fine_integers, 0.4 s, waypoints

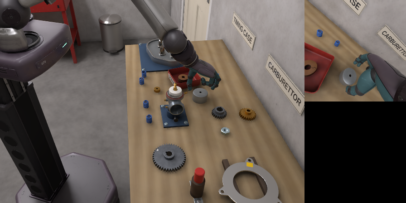R 630 218 61, 0 0 -100, 90 44 0, 72, tips 15 4 124, 24 90 125, 7 90 125, -10 40 66, -22 39 60. Base. Camera 714 -616 687, -24 72 -65, 95 31 -2
63041,21811,6123,-16638,-26617,8,7172,1529,356,12400,2420,9028,12534,676,9029,12481,-1020,4010,6616,-2173,3867,5984,0,0,0

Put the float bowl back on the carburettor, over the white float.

63062,21936,4335,-16633,-26621,6,7173,1535,354,12401,2416,9046,12533,671,9033,12477,-1029,4064,6554,-2145,3860,5986,1,-2,0
